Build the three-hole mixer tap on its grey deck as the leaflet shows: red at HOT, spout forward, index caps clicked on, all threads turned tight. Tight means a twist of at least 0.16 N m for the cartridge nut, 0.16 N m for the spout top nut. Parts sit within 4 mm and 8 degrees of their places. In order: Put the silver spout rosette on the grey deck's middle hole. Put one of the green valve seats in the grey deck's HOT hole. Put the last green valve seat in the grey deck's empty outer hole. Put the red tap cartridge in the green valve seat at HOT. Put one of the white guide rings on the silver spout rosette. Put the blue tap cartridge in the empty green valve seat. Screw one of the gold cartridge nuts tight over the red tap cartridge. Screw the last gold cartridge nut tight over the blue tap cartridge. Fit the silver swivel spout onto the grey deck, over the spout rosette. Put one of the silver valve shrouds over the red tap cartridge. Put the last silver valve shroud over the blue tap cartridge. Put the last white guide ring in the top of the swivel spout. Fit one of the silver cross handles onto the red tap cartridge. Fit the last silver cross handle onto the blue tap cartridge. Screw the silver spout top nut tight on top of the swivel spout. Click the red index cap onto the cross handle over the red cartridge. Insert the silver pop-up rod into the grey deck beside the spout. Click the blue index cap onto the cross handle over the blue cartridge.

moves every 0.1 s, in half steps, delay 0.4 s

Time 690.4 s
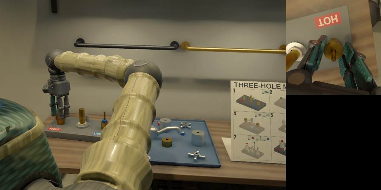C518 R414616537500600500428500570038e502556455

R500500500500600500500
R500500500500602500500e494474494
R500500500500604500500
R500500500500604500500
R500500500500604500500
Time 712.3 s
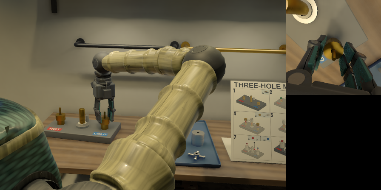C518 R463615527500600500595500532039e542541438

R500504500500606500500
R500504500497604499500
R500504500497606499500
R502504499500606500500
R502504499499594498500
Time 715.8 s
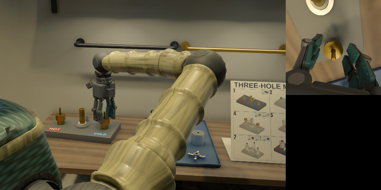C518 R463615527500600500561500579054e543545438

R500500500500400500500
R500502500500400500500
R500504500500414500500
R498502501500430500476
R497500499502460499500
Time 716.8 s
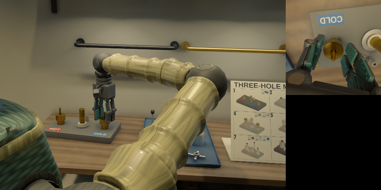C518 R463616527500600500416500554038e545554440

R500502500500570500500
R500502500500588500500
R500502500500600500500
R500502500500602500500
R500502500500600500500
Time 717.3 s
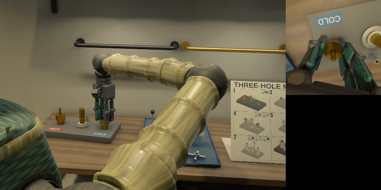C518 R463616527500600500425500566038e545554440

R500502500500600500500e496488499
R500502500500602500500
R500502500500604500500
R500502500500606500500
R500502500500608500500
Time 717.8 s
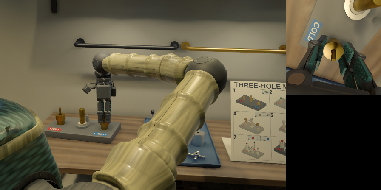C518 R463616527500600500505500600038e544549439

R500502500500606500500
R500502500500606500500
R500502500500606500500
R500502500500606500500
R500502500500606500500
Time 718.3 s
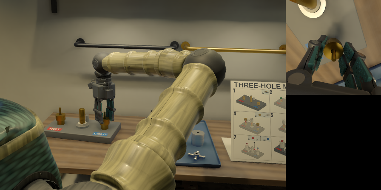C518 R463616527500600500586500551038e542543438

R500502500500606500500
R500502500500606500500
R500502500500608500500
R500502500500606500500e484474495
R500502500500606500500
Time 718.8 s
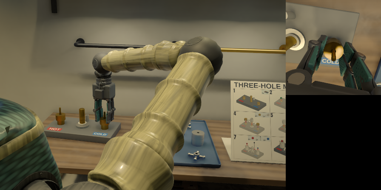C518 R463616527500600500590500455038e539535437

R500502500500596500500
R500502500500576500500
R500502500500550500500
R500502500499522498500
hold
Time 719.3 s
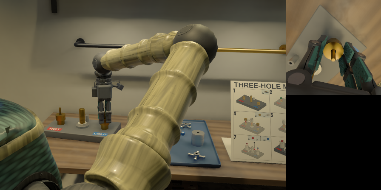C518 R463616527500600500511500401038e534527435

hold
R500502500500498500517
hold
hold
R500498500500500500500
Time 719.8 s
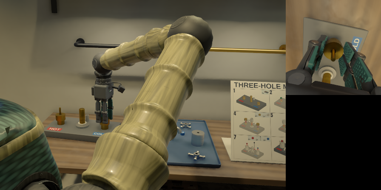C518 R463616527500600500471500404038e531523434

R499498498500496500500
R500498500500476500500
R500498500500450500500
R500496500500424500500
R500496500500404500500
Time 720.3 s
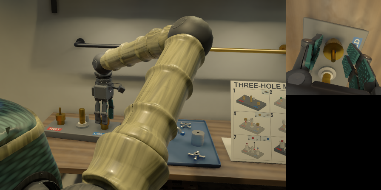C518 R463616527500600500471500404055e531523435

R498498501500396500500
R500500500500394500500
R500500500500394500500
R499500498500394500500
R497500499500394500500
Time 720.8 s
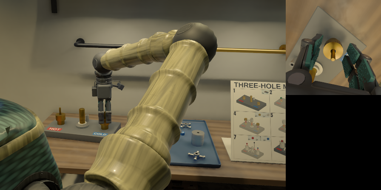C518 R463615527500600500526500403055e535528435

R500500500500394500500
R500500500500394500500
R500500500500394500500
R498500501500394500500
R498500501500396500500
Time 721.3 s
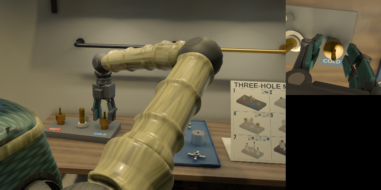C518 R463615527500600500595500469055e539537437

R500500500500396500500
R500500500500396500500
R500500500500396500500
R500498500500398500500
R500500500500400500500
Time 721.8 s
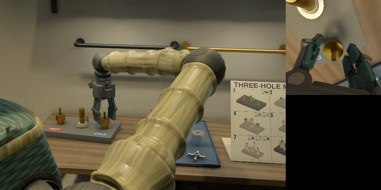C518 R463615527500600500577500564055e542544438

R499500498500400500500e508528504
R500502500500400500500
R500504500500398500500
R500502500500412500500
R497500499500430500476
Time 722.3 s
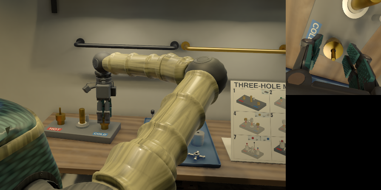C518 R463615527500600500491500600055e544550439

R497500499500456500500
hold
R500500500
hold
R500502500500518500500
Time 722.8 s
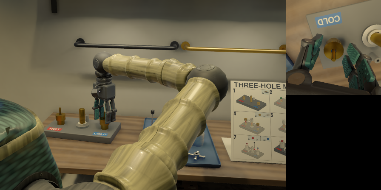C518 R464616527500600500419500559053e546555440

R500502500500544500500
R500502500500572500500
R500502500500592500500
R500502500500600500500
R500504500500602500500e497488499
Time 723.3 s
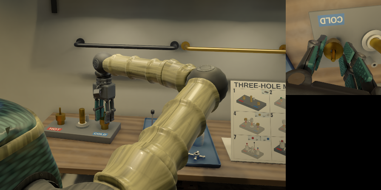C518 R463616527500600500418500557039e546555440

R500504500500602500500
R500504500498602501500
R500504500498604501500
R500504500500602500500
R500502500500602500500
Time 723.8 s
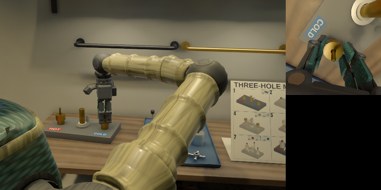C518 R463616527500600500487500599039e545551439

R500502500498602501500
R500504500498602501500
R500504500500602500500
R500502500500602500500e489480499
R500502500498604501500
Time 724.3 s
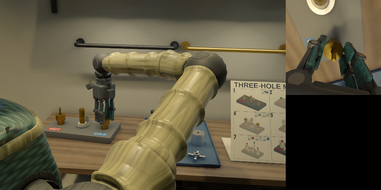C518 R463616527500600500574500567039e543545438

R500504500498602501500
R500504500500602500500
R500504500500606500500
R500504500500608500500
R500504500499606498500
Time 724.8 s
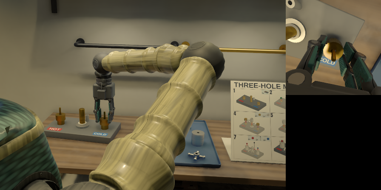C518 R463616527500600500597500477039e540539437

R500504500499604498500
R500502500500586500500
R500500500500564500500
R500500500500536500500
hold
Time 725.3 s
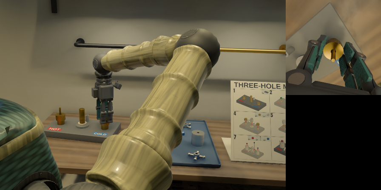C518 R463616527500600500534500406038e536530436

hold
R500500500500504500500
R500500500500518500500
R500500500500530500500
R500500500500522500500
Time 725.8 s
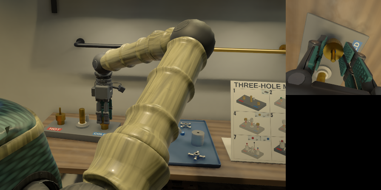C518 R463616527500600500486500401038e533525435

R500500500500510500500
R500500500500506500490
hold
hold
hold
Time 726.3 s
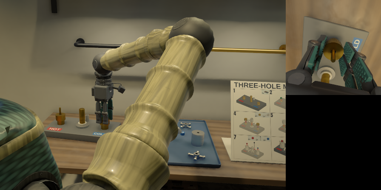C518 R463616527500600500474500403039e532524435

hold
R500500500500504500510
hold
hold
hold
R499492498
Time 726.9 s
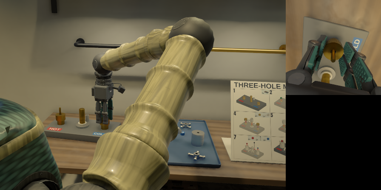C518 R463616527500600500473500404039e532524435

R499480498
R506462498500488500500
R516446497500466500500
R532444496500444500500
R542458492500422500500
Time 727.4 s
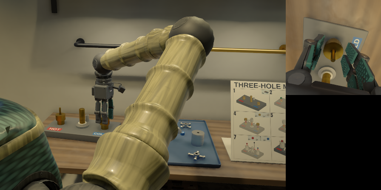C518 R463615527500600500472500404049e532524434

R546478493500412500500e553528487
R548492492499408498500
R548502492499408498500
R547502491500406500500
R549506490500408500500
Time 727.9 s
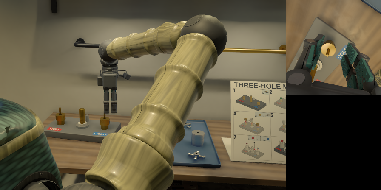C518 R471603526500600500520500402049e538522430

R550506492500408500500
R548506492500408500500
R546504491500406500500
R547504491499406498500
R547506491499408498500
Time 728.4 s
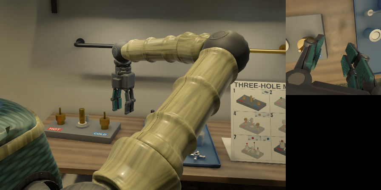C518 R484604523500600500588500453049e552531426

R548506492500408500500
R548504492500408500500e537534484
R548506492500408500500
R548506492500406500500
R546506491499410498500
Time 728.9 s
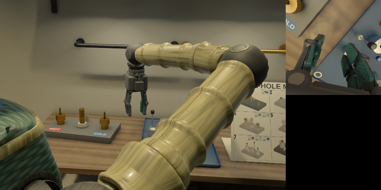C518 R497605521500600500593500538049e563539422

R542506492499416498500
R532514494500436500500
R518524496500464500500
R506520498500484500500
R500510500
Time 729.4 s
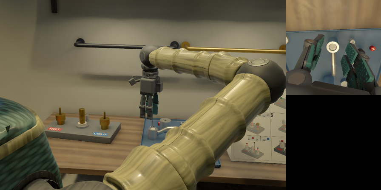C518 R511607519500600500532500595049e572546417

hold
hold
R500512500
R500526500500502500500
R499544498
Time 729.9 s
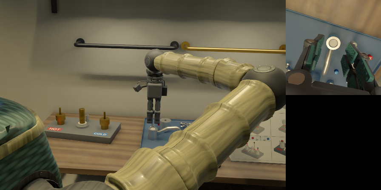C518 R514611518500600500507500600049e575550415

R499556498
R500556500
R498550501e502526506
R497534499e503524503
R500518500
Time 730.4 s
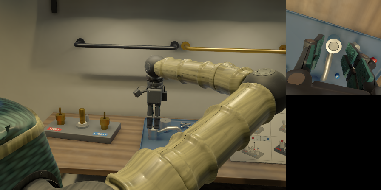C518 R514618518500600500508500600049e576552415

R500504500
hold
hold
hold
hold
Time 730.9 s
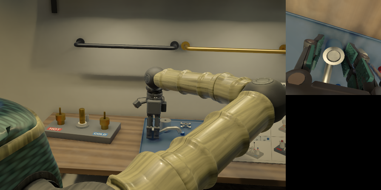C518 R515628518500600500508500600049e576558416

R501500502500500500460
R501500502500500500460
R498500501500500500460
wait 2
R500498500500500500460
R500498500500500500465
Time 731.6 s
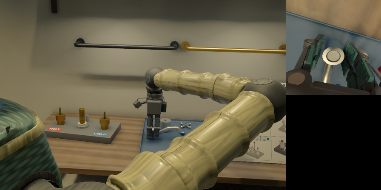C518 R515628518500600500508500600049e576558416

hold
R500496500
R500486500
R500472500
R500450500
R498432501499502498500
R487424500499508498500
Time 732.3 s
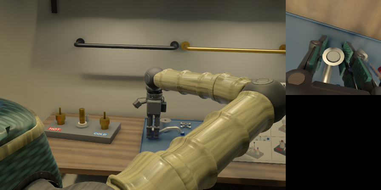C518 R514628518500600500508500600035e576558416

R473432501500516500500
R451442504500532500500
R429454507499548498500
R410464509499560498500
R399474508499566498500e444472540
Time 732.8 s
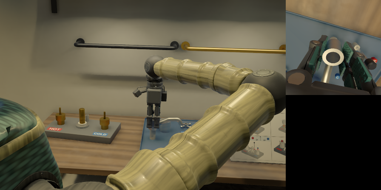C518 R514615518500600500511500599035e575551415

R398478509500570500500
R398484509500572500500
R396484509500572500500
R395482507500572500500
R393480508500572500500
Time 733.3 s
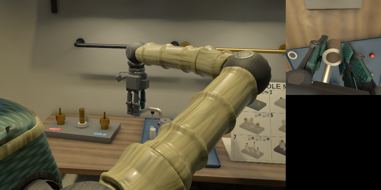C518 R494603520500600500555500584035e563542423

R396482509500570500500
R404484509500566500500
R418486506500558500500
R441486505500542500500
R463492502500526500500
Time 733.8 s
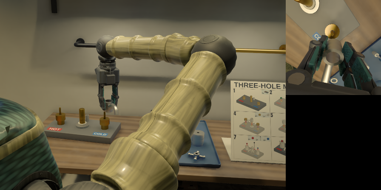C518 R465599523500600500595500530035e544533433

R484496501
R496498499500502500500
hold
hold
hold
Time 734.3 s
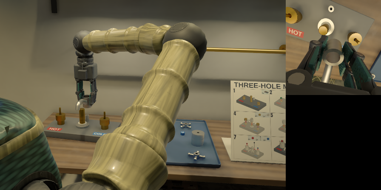C518 R446596525500600500599500484035e528527438

R502498499
R504498499
R504496499
hold
R499498498
hold
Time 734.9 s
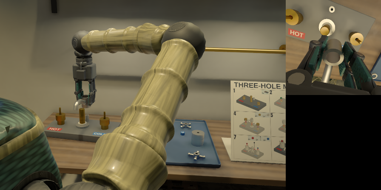C518 R445596525500600500599500483035e527527438

hold
R494500506
R485502513
R472508524
R466512532
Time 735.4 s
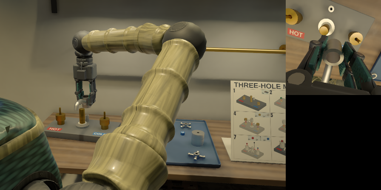C518 R446596524500600500599500483035e528527438

R473516526
R486516515
R495512504501502502500
R500510500
R497508499
